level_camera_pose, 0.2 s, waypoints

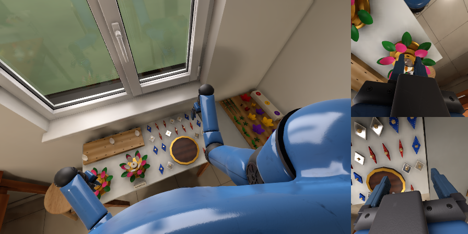R 160 741 507, 0 100 0, 94 0 33, 94. L -425 807 97, 4 100 -3, -50 -1 -87, 24. Base. Camera 1705, 0 83 56, 100 0 0
R540685377500600500594500533094 L394702274504600497450499413024 B500500500

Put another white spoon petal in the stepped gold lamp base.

L394707274504600497451499413023
